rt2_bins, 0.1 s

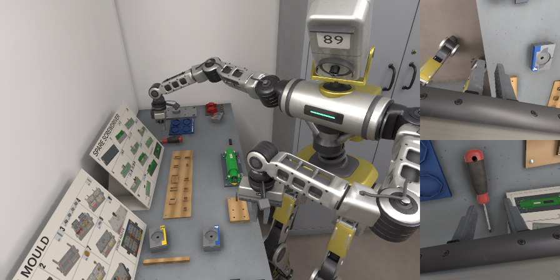R 178 -743 82, 0 0 -100, 64 76 0, 44. L 388 -18 151, 0 0 -100, 43 -90 0, 18. Base. Camera 862 298 758, -59 -62 -52, -69 72 -7

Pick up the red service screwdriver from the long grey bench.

0 128 126 122 127 128 125 152 128 128 128 128 128 128 213 128 128 128
